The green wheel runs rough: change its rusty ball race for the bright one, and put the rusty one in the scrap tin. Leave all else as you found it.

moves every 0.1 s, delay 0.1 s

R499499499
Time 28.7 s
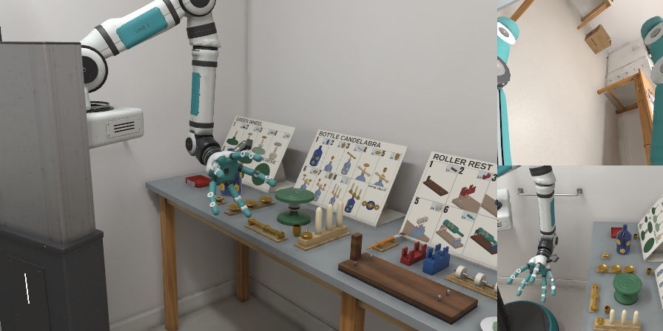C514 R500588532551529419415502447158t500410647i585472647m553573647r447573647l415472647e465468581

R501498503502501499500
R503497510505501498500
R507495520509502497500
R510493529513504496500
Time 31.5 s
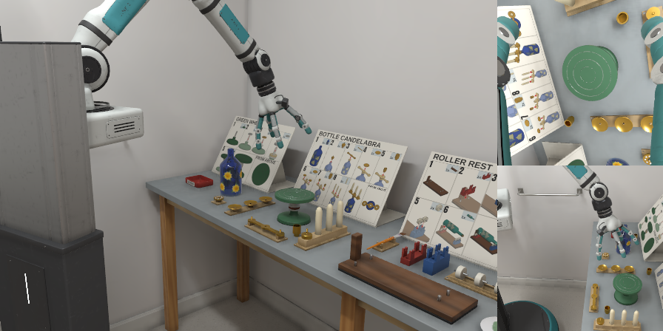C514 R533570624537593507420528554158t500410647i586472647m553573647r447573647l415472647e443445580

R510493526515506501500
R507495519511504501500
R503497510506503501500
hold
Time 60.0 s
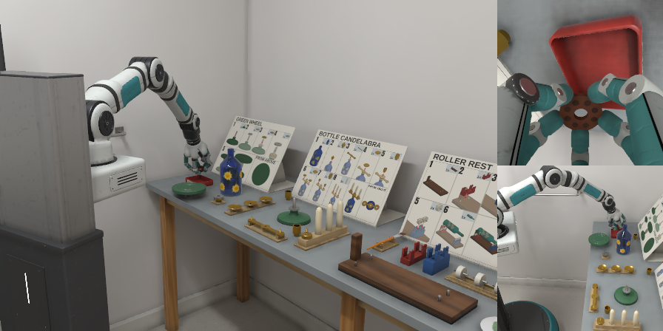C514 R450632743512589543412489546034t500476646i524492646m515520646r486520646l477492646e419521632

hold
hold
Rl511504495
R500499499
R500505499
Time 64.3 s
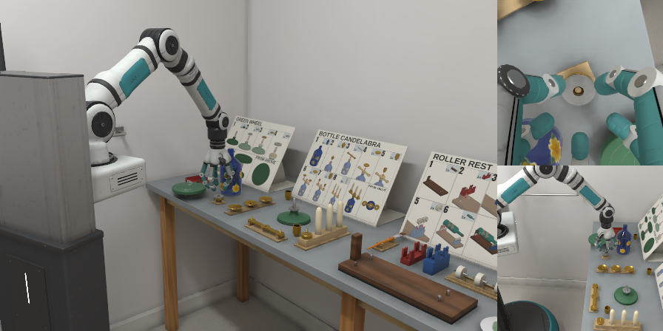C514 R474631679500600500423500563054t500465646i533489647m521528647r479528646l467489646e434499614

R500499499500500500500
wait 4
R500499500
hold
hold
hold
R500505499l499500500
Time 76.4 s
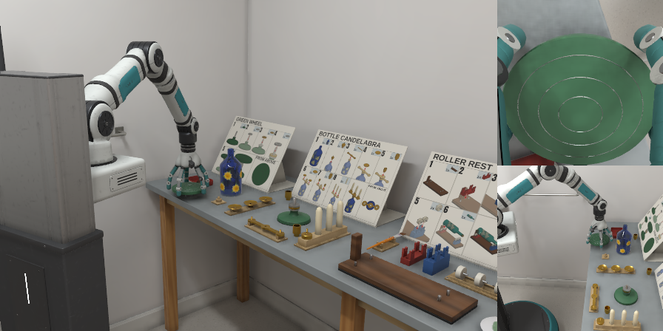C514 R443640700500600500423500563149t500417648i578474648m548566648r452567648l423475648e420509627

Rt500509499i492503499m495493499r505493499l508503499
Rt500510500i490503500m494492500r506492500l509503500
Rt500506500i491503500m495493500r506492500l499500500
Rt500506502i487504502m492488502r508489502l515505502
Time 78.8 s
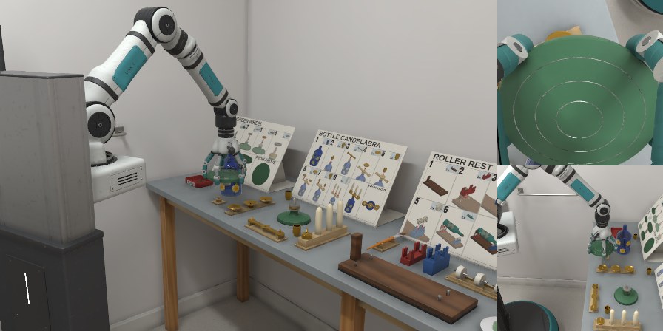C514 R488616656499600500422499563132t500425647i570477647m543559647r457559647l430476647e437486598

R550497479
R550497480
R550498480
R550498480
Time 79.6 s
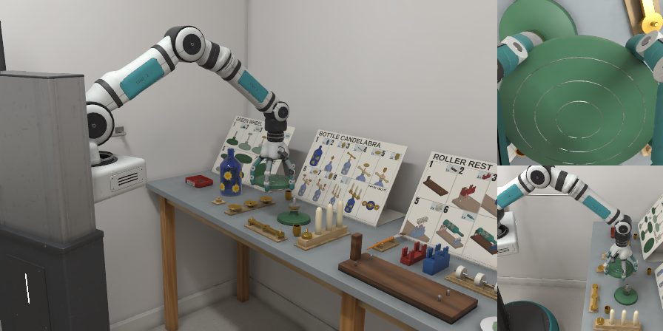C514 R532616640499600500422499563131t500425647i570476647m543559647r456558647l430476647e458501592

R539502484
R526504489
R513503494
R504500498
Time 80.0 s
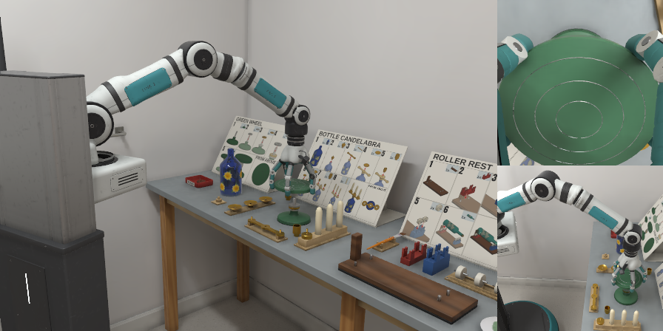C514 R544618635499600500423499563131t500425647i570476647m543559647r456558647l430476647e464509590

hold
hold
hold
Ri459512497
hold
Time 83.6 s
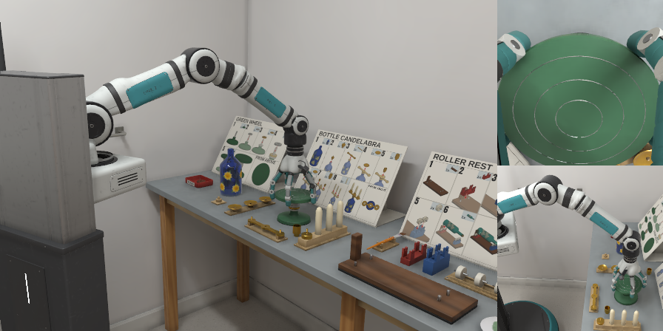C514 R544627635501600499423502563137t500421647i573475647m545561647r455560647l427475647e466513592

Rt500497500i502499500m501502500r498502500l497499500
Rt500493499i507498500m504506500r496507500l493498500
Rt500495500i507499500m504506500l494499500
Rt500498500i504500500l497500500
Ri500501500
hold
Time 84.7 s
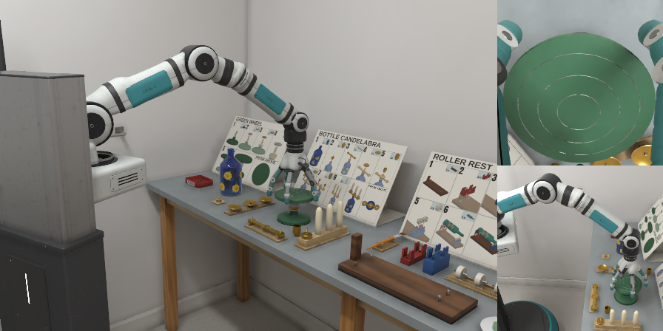C514 R544623635502600499423502563158t500412647i584473647m552571647r448572647l416473647e465510591

R483462490507500489500
R478467487509500485500
R476471486510500484500
R478475487509500485500
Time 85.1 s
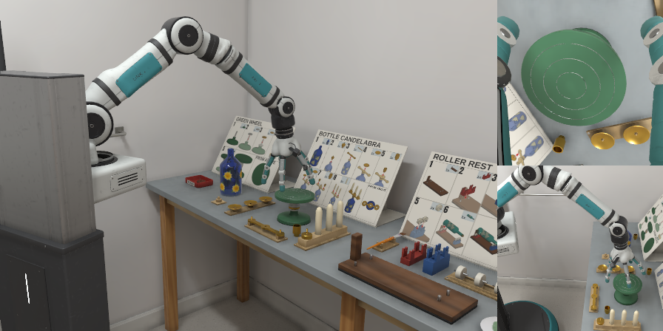C514 R538608632518598509423508564158t500410647i585472647m553573647r447573647l415472647e453490584

R483481491507500489500
R489487494505500493500
R495494497
R498498498501500499500
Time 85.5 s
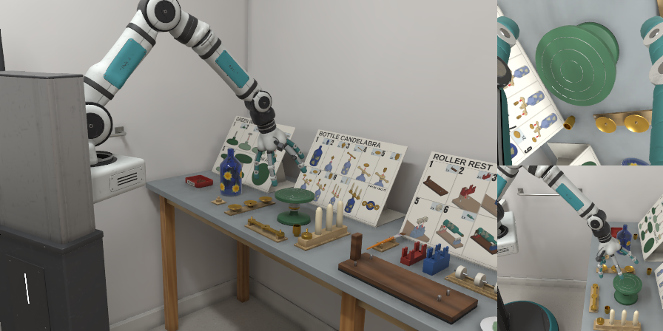C514 R531599628535592520425514565158t500410647i585472647m553573647r447573647l415472647e441477577

hold
hold
hold
hold
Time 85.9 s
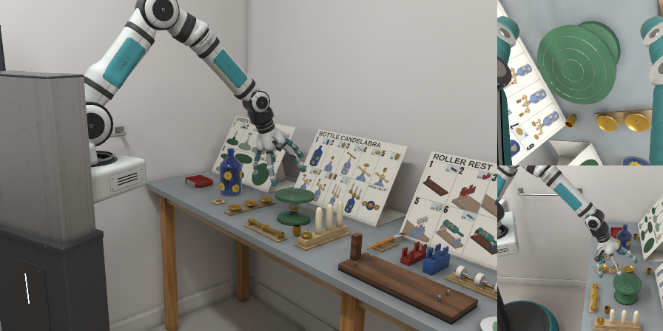C514 R531599628535591520425514565158t500410647i585472647m553573647r447573647l415472647e440477577

R500499499
hold
hold
hold
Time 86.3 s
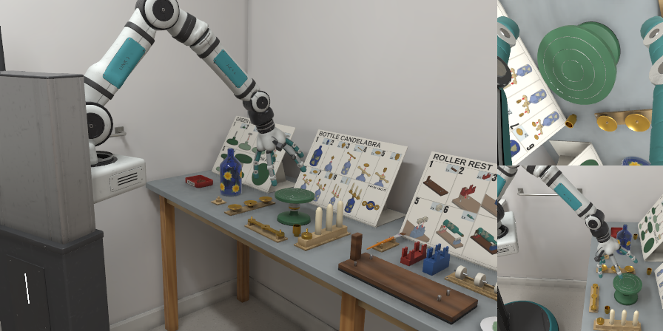C514 R531599628535591520425514565158t500410647i585472647m553573647r447573647l415472647e441477577

hold
hold
hold
hold
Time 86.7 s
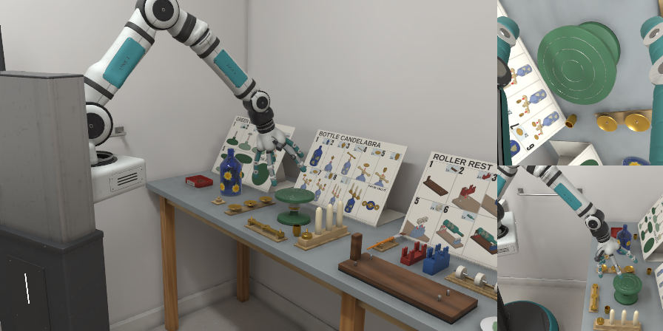C514 R531599628535591520425514565158t500410647i585472647m553573647r447573647l415472647e441477577

done
